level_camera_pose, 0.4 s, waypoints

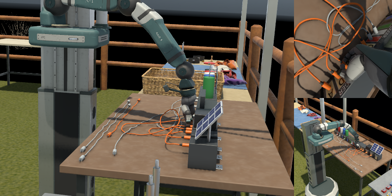R 193 471 1653, 10 75 -66, 21 63 75, 0, tips 18 38 104, 19 58 108, 6 45 62. Base. Camera 498, 1 21 98, 100 -4 0
R548618663510575434521563575000t500500500i500500500m500500500 B500500500

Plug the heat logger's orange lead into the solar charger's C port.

R551616663517572433521564574000t503520486i505479485
